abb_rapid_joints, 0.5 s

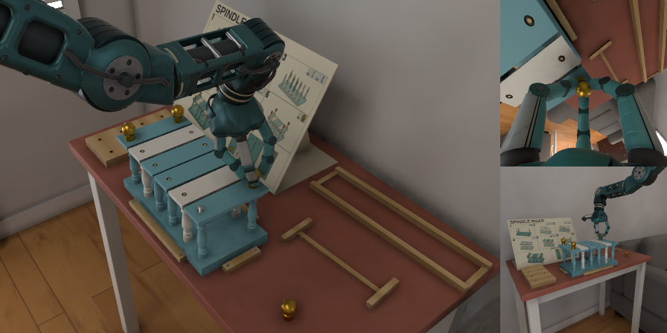R joints -36 42 42 22 -93 69, 492 302 165, 23 -16 -96, 80 -52 28, 22, tips 0 -20 152, 17 10 152, -16 9 152. Torso joints 823. Base. Camera 371 -430 763, 12 78 -62, 99 -15 1
MoveAbsJ [-36.1,42.2,42.0,21.8,-93.2,68.9], vmax, fine, tool0;
g_MoveTo 21.8;
Set_thumb [0.0,-19.6,152.2];
Set_index [16.7,9.6,152.2];
Set_middle [-16.3,9.4,152.4];
Set_torso [822.9];
Set_base [0.0,0.0,0.0];

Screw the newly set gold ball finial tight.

MoveAbsJ [-36.1,41.0,44.6,17.9,-69.5,130.4], vmax, fine, tool0;
g_MoveTo 7.1;
Set_thumb [0.0,-8.4,147.4];
Set_index [3.5,1.5,145.1];
Set_middle [-2.4,0.5,144.6];
